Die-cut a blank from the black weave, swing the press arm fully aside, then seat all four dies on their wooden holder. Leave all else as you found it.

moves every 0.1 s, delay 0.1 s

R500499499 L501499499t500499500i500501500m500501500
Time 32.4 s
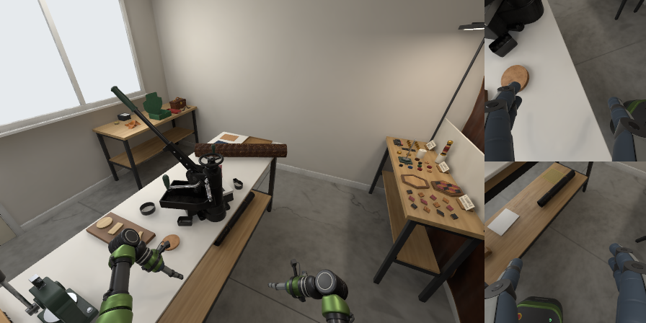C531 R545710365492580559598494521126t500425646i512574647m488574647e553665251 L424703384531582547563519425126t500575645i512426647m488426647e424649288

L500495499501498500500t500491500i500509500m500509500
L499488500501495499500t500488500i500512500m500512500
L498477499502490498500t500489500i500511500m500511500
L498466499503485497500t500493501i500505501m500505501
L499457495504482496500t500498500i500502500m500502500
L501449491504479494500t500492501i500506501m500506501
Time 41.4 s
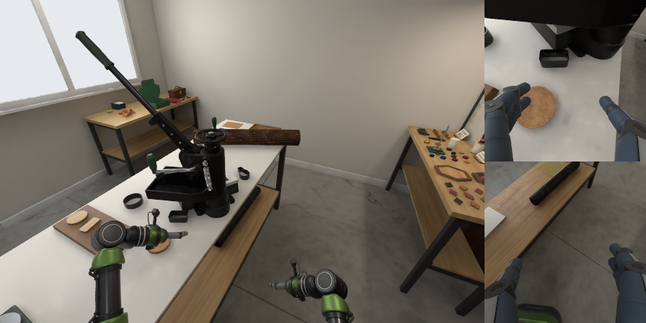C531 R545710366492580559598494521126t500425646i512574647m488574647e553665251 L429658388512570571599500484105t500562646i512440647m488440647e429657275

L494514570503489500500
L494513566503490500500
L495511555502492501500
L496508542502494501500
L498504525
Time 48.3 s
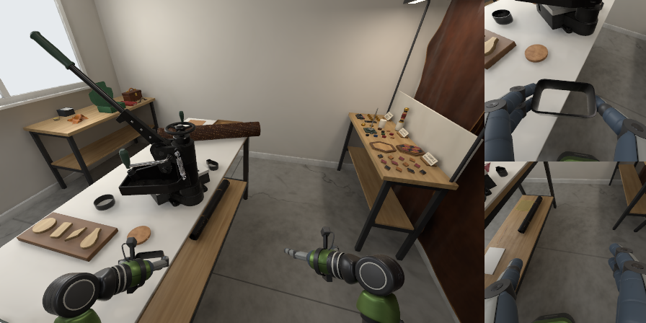C531 R553645353501570572600500498126t500425646i512574647m488574647e553665255 L427646347491570571599501511078t500546645i512452647m488451646e438665247

B437532434
B435533432
B434534431
B434534431
B435533433
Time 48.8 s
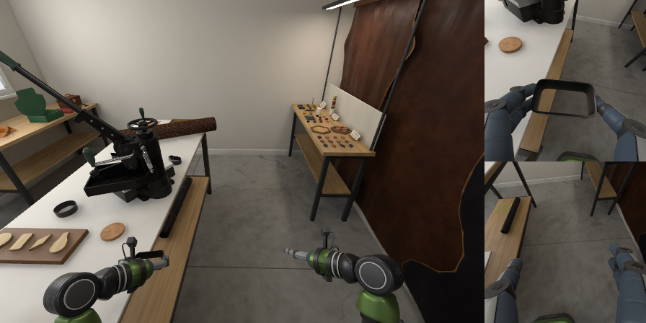C531 R553645353501570572600500498126t500425646i512574647m488574647e554665257 L427646348491569571599501511078t500546645i512452647m488451646e438665248

B437532435
B440530437
B443528441
B448526446
B453523452
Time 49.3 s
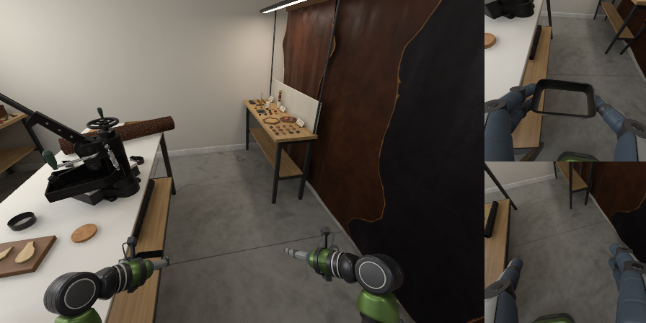C531 R553645354501569572600500498126t500425646i512574647m488574647e554665256 L427646348492569571599501511078t500546645i512452647m488451646e438665249

B459520458
B465516464
B473513471
B480509479
B488506488
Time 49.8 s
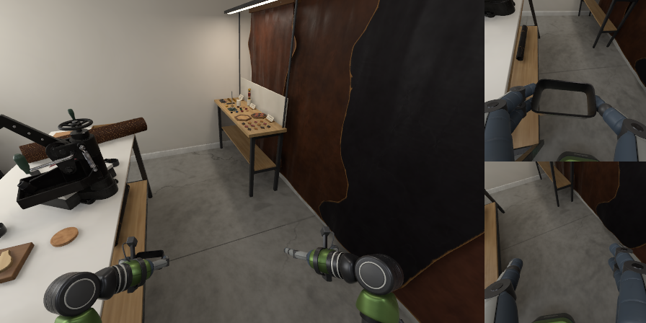C531 R553645354501569572600500498126t500425646i512574647m488574647e554665254 L427646348492569572599500511078t500546645i512452647m488451646e438665248

B495502495
B498502498
B496503498
B493506495
B490508493
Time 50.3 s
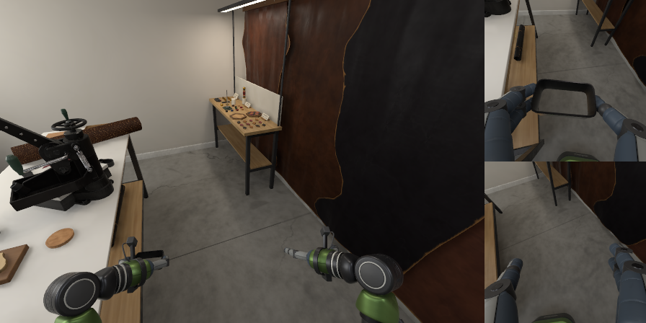C531 R553646353501570572600500498126t500425646i512574647m488574647e553665251 L427646347491570571599501511078t500546645i512452647m488451646e438665245

B487511491
B484514490
B481516488
B479518486
B477520484
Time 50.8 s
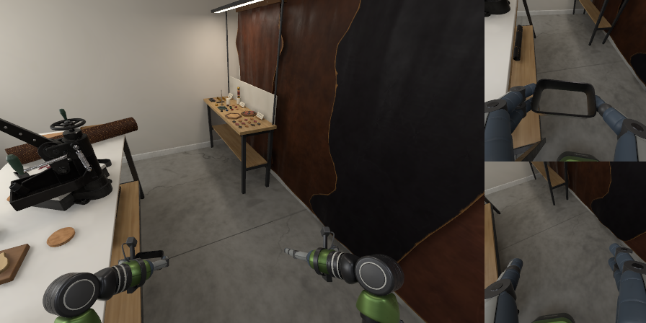C531 R553645353501570572600500498126t500425646i512574647m488574647e554665253 L427646347492570571599500511078t500546645i512452647m488451646e439665247

B474523482
B471525480
B469527478
B467529477
B465532476
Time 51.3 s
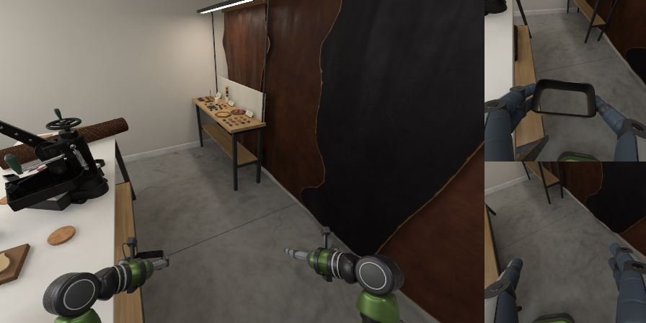C531 R553645353501570572600500498126t500425646i512574647m488574647e554665254 L427646347492569571599501511078t500546645i512452647m488451646e439665247

B462534474
B460536472
R499499498 B458537471
B457539470
B455541468
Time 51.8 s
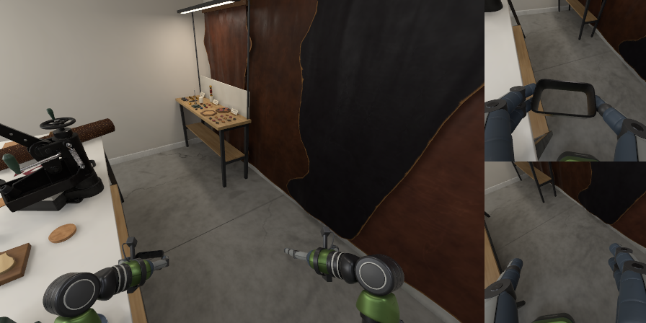C531 R553645353501570572600500498126t500425646i512574647m488574647e555665254 L427646347492569571599501511078t500546645i512452647m488451646e439665248

B453543467
B451544466
B449546465
B448547463
B447548462
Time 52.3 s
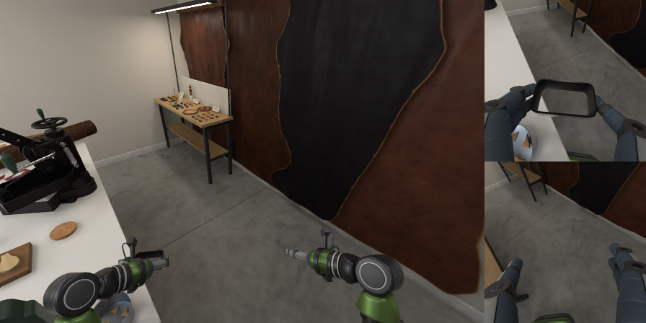C531 R553645353501570572600500498126t500425646i512574647m488574647e555665255 L427646347491569571599501511078t500546645i512452647m488451646e439665248

B446549462
B445550462
B444551461
B443552460
B442553459
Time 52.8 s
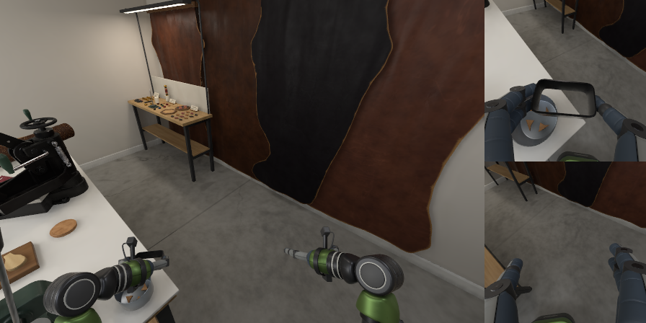C531 R553645353501570572600500498126t500425646i512574647m488574647e555665255 L427646348491569571599501511078t500546645i512452647m488451646e440665248

B442554459
B441554459
B441554458
B441554458
B441554458
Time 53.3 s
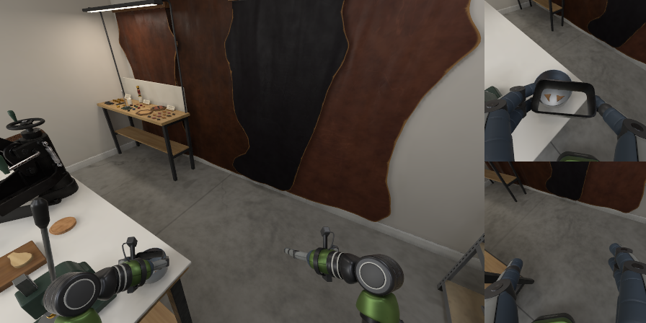C531 R553645353501570572600500498126t500425646i512574647m488574647e555665256 L427646348492569571599501511078t500546645i512452647m488451646e440665249

B441554459
B441554459
B441554459
B442553459
B443552459
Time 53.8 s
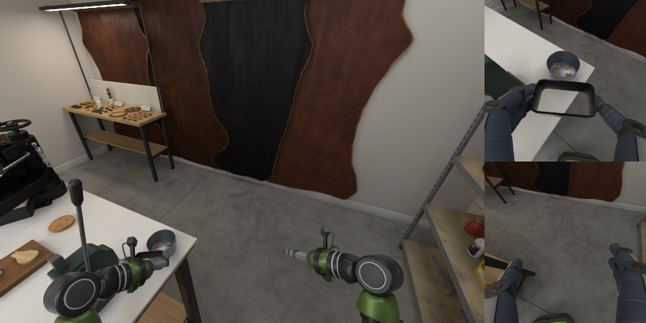C531 R553645353501570572600500498126t500425646i512574647m488574647e555665256 L427646348492569571599501511078t500546645i512452647m488451646e440665249

B443552460
B444551461
B445550461
B446549462
B447548463
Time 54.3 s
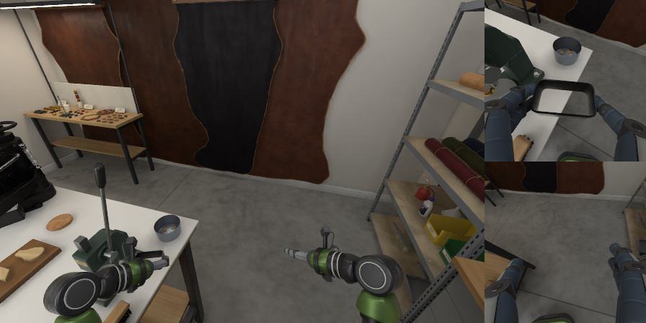C531 R553645353501570572600500498126t500425646i512574647m488574647e553665252 L427646348492569571599500511078t500546645i512452647m488451646e438665247

B449547464
B450545465
B451544466
B453542467
B455541468
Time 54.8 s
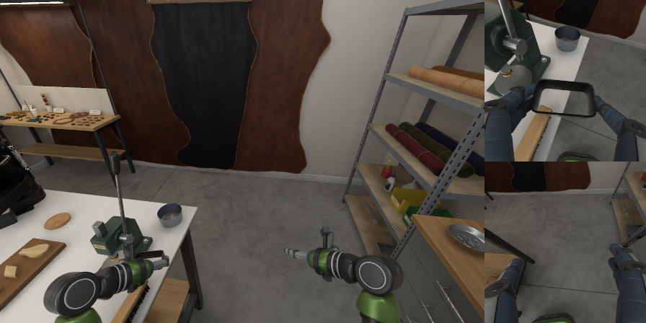C531 R553645353501570572600500498126t500425646i512574647m488574647e555665255 L427646348492569571599500511078t500546645i512452647m488451646e440665248

B457539470
B458537471
B461535473
B463533474
B465531476
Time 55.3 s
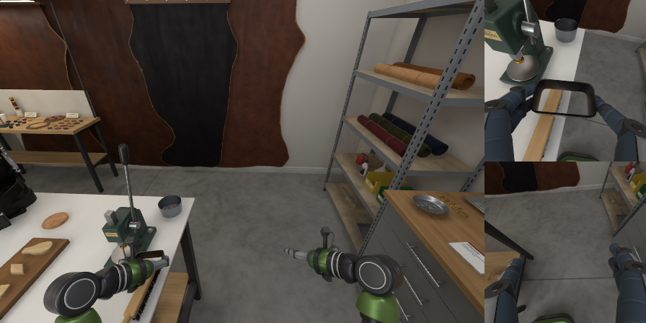C531 R553645354501569572600500498126t500425646i512574647m488574647e555665254 L427646348492569571599500511078t500546645i512452647m488451646e439665248

B467529477
B469527479
B472525480
B474522482
B477520484
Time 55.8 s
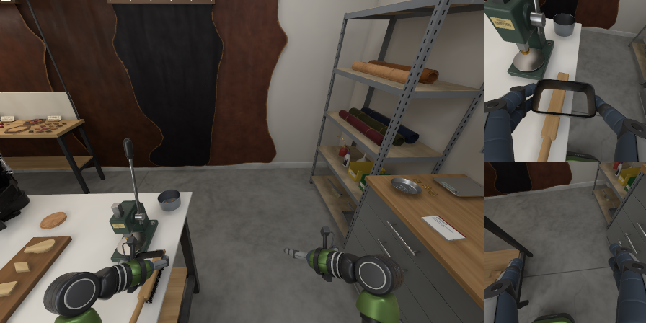C531 R553645354501569572600500498126t500425646i512574647m488574647e554665252 L427646348492569571599500511078t500546645i512452647m488451646e438665247

B480518487
B483515488
B485513490
B488510491
B491508494
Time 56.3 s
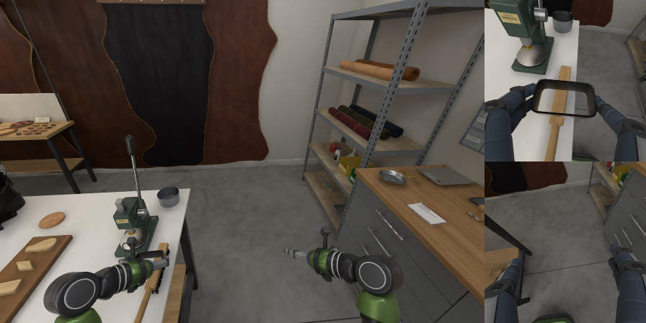C531 R553645353501570572600500498126t500425646i512574647m488574647e554665252 L427646348492569571599500511078t500546645i512452647m488451646e439665247

B494505496
B496503498
B498502499
B500505500
B500511500
